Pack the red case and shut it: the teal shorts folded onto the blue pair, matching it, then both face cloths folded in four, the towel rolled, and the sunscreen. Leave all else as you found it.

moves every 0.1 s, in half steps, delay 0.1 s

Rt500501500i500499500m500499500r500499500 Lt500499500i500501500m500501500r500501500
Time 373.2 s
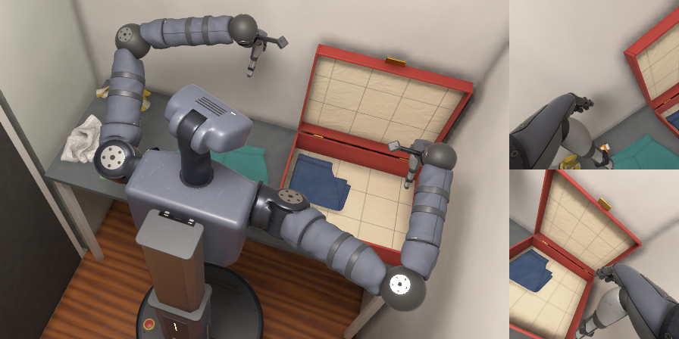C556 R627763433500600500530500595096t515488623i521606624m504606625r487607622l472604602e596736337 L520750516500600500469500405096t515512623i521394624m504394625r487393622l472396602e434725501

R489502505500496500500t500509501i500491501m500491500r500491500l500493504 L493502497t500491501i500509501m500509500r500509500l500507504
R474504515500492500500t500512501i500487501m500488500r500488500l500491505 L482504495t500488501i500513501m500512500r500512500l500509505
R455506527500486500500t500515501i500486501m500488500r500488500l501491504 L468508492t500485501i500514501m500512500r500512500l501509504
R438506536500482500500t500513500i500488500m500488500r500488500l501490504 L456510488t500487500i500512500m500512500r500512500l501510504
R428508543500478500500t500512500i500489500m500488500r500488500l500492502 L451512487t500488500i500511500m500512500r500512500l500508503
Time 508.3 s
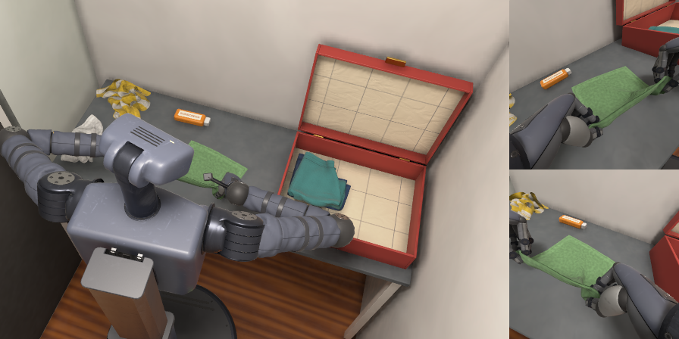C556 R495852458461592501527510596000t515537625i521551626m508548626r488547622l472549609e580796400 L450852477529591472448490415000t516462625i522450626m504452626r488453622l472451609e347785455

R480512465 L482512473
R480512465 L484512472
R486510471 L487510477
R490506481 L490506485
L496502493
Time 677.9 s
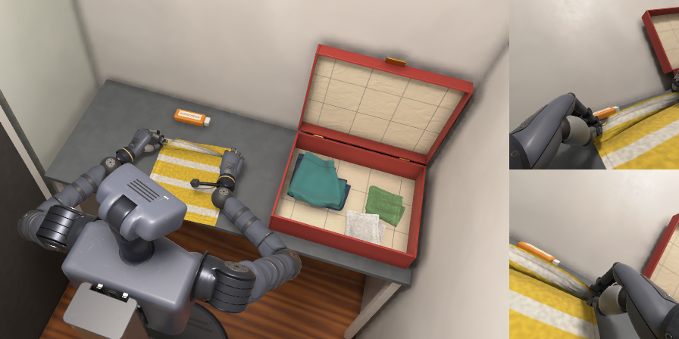C556 R502859502504572570522431569000t514540625i521551626m505551625r488547622l473549609e549838390 L441857515566560544479572433000t517459624i522451625m502453625r487453621l472451609e354840417

hold
hold
hold
R499500496 L496500493501502497500
R500500493499500498500 L490500488501504497500
R501498490 L486500483501506497500
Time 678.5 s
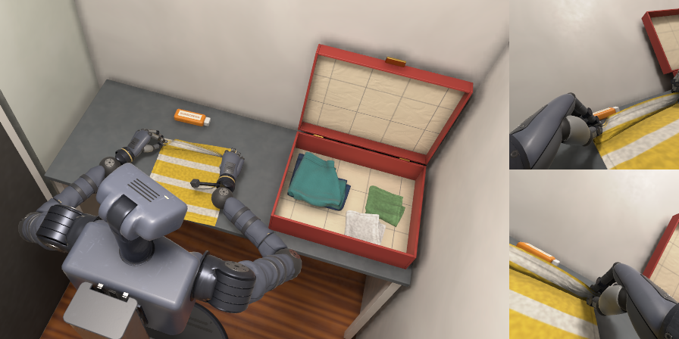C556 R502859501504572569522432570000t514540625i521551626m505551625r488547622l473549609e549838390 L440857514568560543479572434000t517459624i522451625m502453625r487453621l472451609e355842415

R501498490 L487498484499506496500
R502500492498502501500 L486500486498504497500
R503500493 L487500487498504497500e496502483
R504500495 L490500492501502497500e497502488
Le498500494
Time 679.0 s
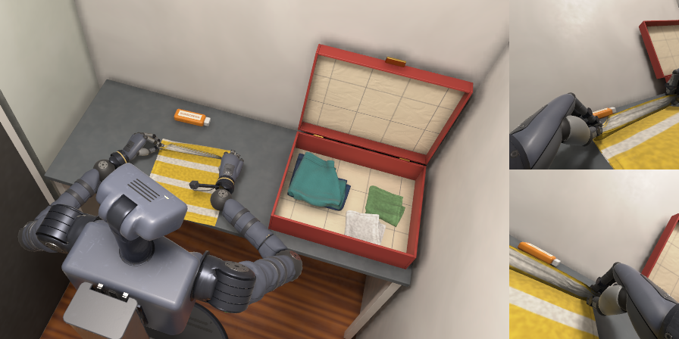C556 R502859499504572569523432570000t514540625i521551626m505551625r488547622l473549609e549838389 L438857510572557539479572434000t517459624i522451625m502453625r487453621l472451609e355844410

hold
hold
R500500500500500500500 L500500500500500500500
hold
hold
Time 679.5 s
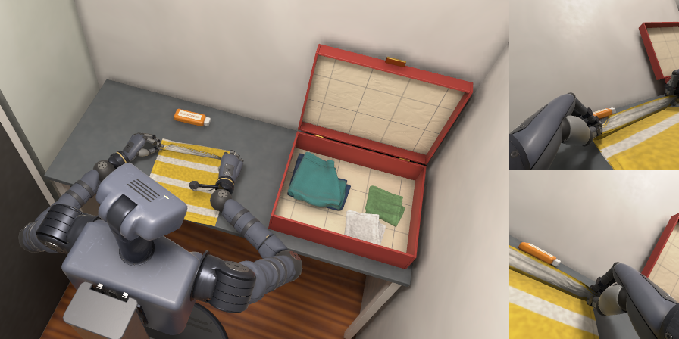C556 R501859499503572569523432570000t514540625i521551626m505551625r488547622l473549609e549838389 L438857510572557539479572434000t517459624i522451625m502453625r487453621l472451609e356845409

hold
R500500500 L500500500
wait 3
Lt502468484
R503500501t504529486i498484493m500494496r500503500l499503500 L496498501t502473487i498514493m502506496r500498501l500498500
R506500498t502510495i499499499m499504499r500507500l498508501 L494498502t499492496i500499500m502493500r499489501l499491501
Rt501490499i500514499m499514500r500517501l499519501 L494498502t499511500i501487501m501484501r499480500l499480501
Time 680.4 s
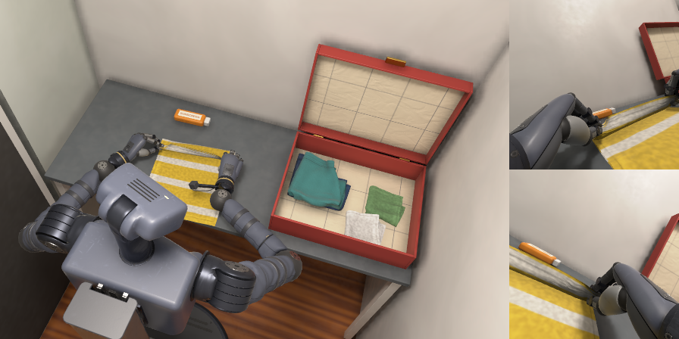C556 R501859499503572569522432570000t514540624i521552626m504553625r488550621l472552610e549838389 L438857510572557539479572434000t517458624i520449626m503451625r487450622l472448610e355845409

R506500498t501483500i500516500m500512499r500521501l500516500 L494498502t498518500i500483500m501480500r500480500l500483500
Rt501481501i500518499m500515501r500515500l501511499 Lt499519500i499483499m501484499r501488499l501488499
Rt500490501i500510500m500508501r500508499l501507499 Lt499510500m501491499r501495500l501494499
R498500501499500498500i500503500l501505500 Lt500503500i500496500
Rt500501500i500499500r500501500 Lr500499500
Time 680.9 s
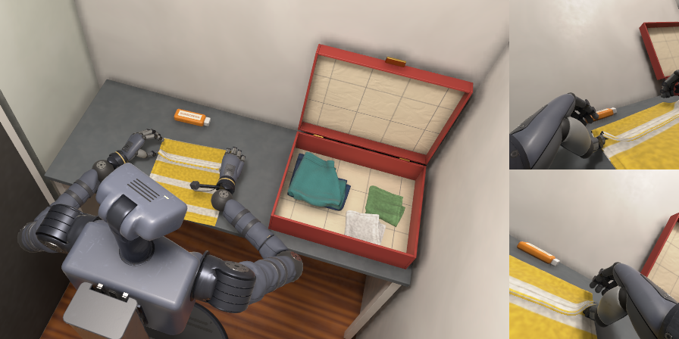C556 R502859499504573569522432570033t515523625i521571625m504570626r488570621l472571609e550838389 L437857510572557540479572434033t515477624i521429625m504430625r487430622l472428609e355844409

Rt500501500 Lt500499500
hold
R499498498
R499496498 L500498500
L499496498
R502496499
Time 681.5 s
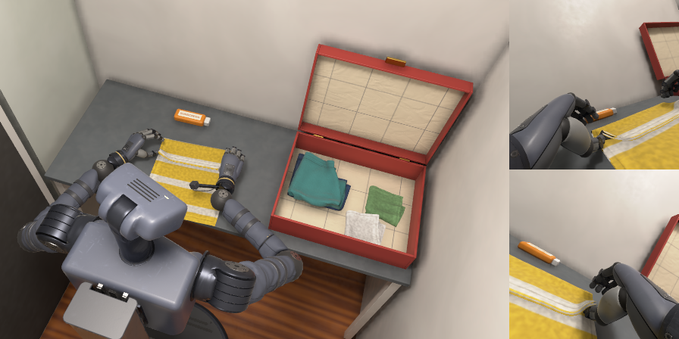C556 R502859498504573568522432570032t515524625i521570625m504570626r488571622l473572610e550838389 L437856510572557540479572434032t515476624i521430626m504430625r487430622l472428609e355844409

L502498499
R500496500 L502496499
R500496500
hold
hold
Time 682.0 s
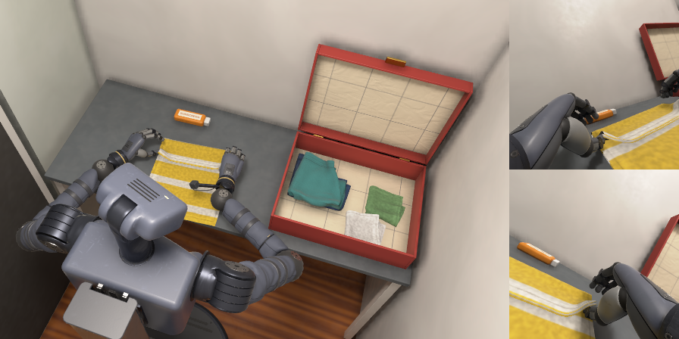C556 R502858498504573568522432570032t515524625i521570625m504570626r488571622l473572610e550838389 L437856510572557540479572434032t515476624i521430626m504430625r487430622l472428609e354844410

hold
R499500498
L500498500e509508492
Le520518487
Le527524482
Le533526481
Le541528478
